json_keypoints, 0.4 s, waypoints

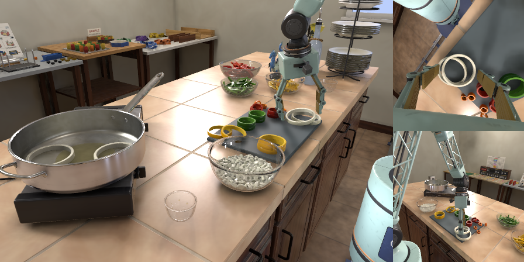R -121 -431 52, -22 11 -97, 56 -80 -22, 125. Base. Camera 1004 -106 493, -73 -53 -43, -59 81 0
{"arm": {"points": [-94.4, -444.3, 167.9, -161.6, -373.3, 67.4, -79.8, -488.8, 35.8]}, "base": [0.0, 0.0, 0.000]}

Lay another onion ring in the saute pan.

{"arm": {"points": [-94.0, -444.4, 168.1, -155.3, -381.9, 65.2, -85.4, -480.7, 38.2]}, "base": [-0.1, 0.0, 0.000]}
